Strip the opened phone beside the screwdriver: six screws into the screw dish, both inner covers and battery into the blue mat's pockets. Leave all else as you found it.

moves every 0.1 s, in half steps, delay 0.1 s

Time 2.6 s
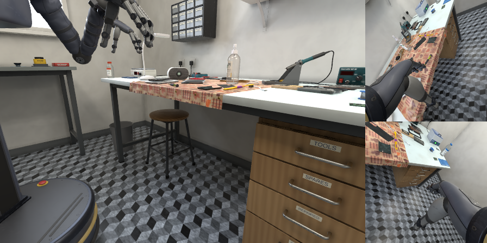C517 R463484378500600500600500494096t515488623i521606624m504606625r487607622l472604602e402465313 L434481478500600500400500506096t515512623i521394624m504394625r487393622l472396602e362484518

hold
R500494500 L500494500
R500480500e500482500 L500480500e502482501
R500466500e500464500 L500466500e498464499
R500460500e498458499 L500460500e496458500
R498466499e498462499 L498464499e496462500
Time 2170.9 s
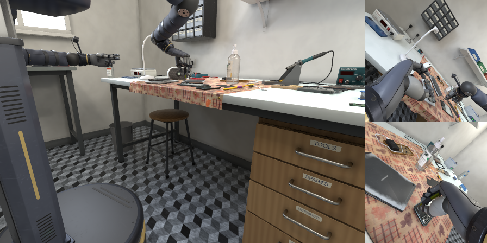C517 R502508503517598495597482484006t515535625i524558626m507554626r490540565l479539558e502444439 L403486529597500475475500403035t515478624i524428625m506428625r490460566l478461559e312483448

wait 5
R500502500
R500498500
hold
hold
hold
hold
R500504500
R500506500
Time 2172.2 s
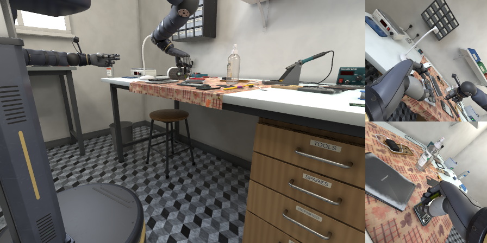C517 R502507503517598495597482484006t515535625i524558626m507555626r490540565l479539558e502444439 L403486529597500475475500403035t515478624i524428625m506428625r490460566l478461559e312483448

R500506500
hold
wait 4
R501502498
R501498498
hold
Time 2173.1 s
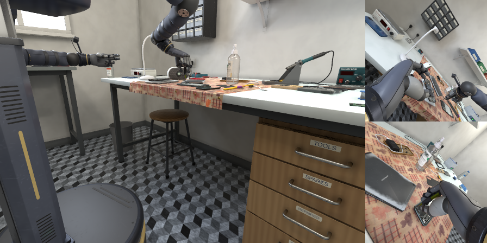C517 R502508503517598495597482484006t515535625i524558626m507555626r490540565l479539558e502444439 L403486529597500475475500403035t515478624i524428625m506428625r490460566l478461559e312483448

hold
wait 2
R500504500
R500506500
R500506500
hold
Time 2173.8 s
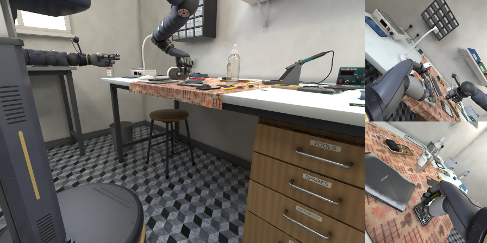C517 R502508503517598495597482484006t515535625i524558626m507555626r490540565l479539558e502444439 L403486529597500475475500403035t515478624i524428625m506428625r490460566l478461559e312483448

hold
hold
hold
hold
R500508500
R501510498
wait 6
Rt500501500i500499500
Rt501500500i500499500m500499500
Rt500498500i500502500m500502500
Rt500497500i500503500m500503500
Rt500496500i500505500m500505500
Rt500493500i500507500m500510500
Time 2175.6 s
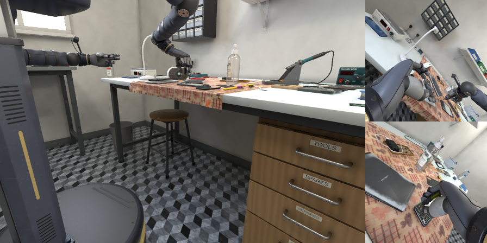C517 R502508503518598495597482484010t514533625i525560626m507557626r490540565l479539558e502444439 L403486529597500475475500403035t515478624i524428625m506428625r490460566l478461559e312483448

Rt500494499m500509499r500500501l500500501
Rt500497499i499503499
Rr500500501l500500501
Rm499500500l500500501
R498510499501492503500e508494495
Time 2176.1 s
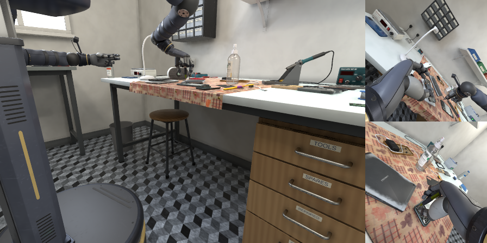C517 R502508503518598495597482484023t514527624i524565625m507566625r490540565l479539559e502444439 L403486529597500475475500403035t515478624i524428625m506428625r490460566l478461559e312483448

R498512499502476504500
R501512498502474504500
R502512497501486503500
hold
hold
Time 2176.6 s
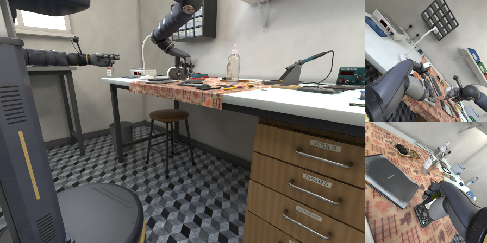C517 R502508503516599500599484497023t514527624i524566625m506566625r490540566l478539560e506442436 L403486529597500475475500403035t515478624i524428625m506428625r490460566l478461559e312483448

hold
hold
hold
hold
R500512496t500505500i500497500m500496500
Ri500496500
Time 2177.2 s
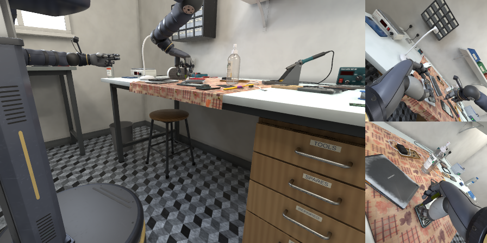C517 R502508503516599500599484497023t514527624i524566625m506566625r490540566l478539560e506442436 L403486529597500475475500403035t515478624i524428625m506428625r490460566l478461559e312483448

Rt500505500m500495500
Rt500505500i500496500m500495500
Rt500505500i500496500m500495500
Rt500505500i500496500m500496500
Ri500496500m500497500
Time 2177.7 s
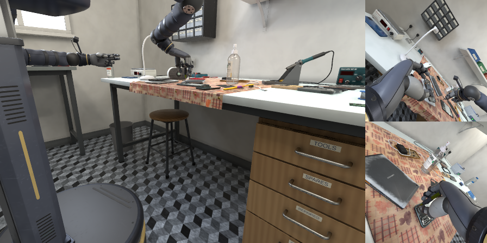C517 R502508503516599500599484497009t515535625i524560625m506558625r490540566l478539560e506442436 L403486529597500475475500403035t515478624i524428625m506428625r490460566l478461559e312483448

Rt501506498i499498499m500498499
Rt502513495i499495498m500495497r500500497l501500497
Rt502518493i498493497m500493496
Ri499492497r500500497
R500514500t502517493r500500497l501501497
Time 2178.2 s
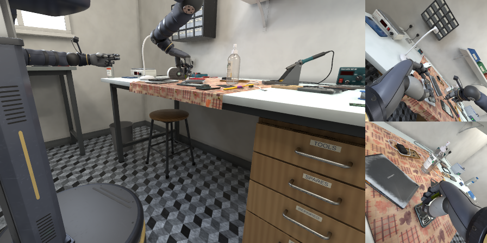C517 R502508503516599500599484497004t515538624i523558625m506555624r490540563l479539557e506442436 L403486529597500475475500403035t515478624i524428625m506428625r490460566l478461559e312483448

R500516500t502518493i498490497m499493497
R501516498499494502500t503518493r500500497
R501516498499490502500r500501497l500500498
R502516497499486502500
R502516497499480502500i499490496r500501497l500500498
